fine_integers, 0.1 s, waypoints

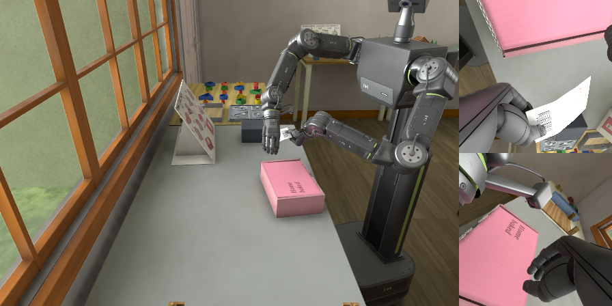R 592 81 145, 2 5 -100, 34 94 5, 9, tips 13 29 104, 17 50 105, 3 50 105, -10 51 103, -23 52 92. L 493 -22 154, 32 -94 -5, 29 5 95, 0, tips 12 -32 104, 16 -40 105, 3 -41 105, -11 -38 102, -23 -40 92. Base. Camera 1029 1045 706, -23 -85 -48, -96 27 -2
59231,8085,14500,5427,30792,766,887,1284,2871,10437,1739,4985,10506,322,5050,10500,-1040,5053,10251,-2304,5223,9188,49341,-2179,15389,15444,5020,241,0,1181,-3245,10401,1631,-4014,10468,277,-4107,10488,-1056,-3833,10239,-2332,-3997,9192,0,0,0

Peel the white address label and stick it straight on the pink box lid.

59274,8047,14436,5461,30790,835,893,1251,2816,10472,1739,4953,10541,325,5060,10539,-1041,5047,10253,-2321,5195,9203,50319,3964,15479,15407,4610,180,9,1298,-4914,9704,1629,-3018,10110,358,-3648,10203,-1056,-3828,10239,-2330,-3993,9192,-1,-13,-3
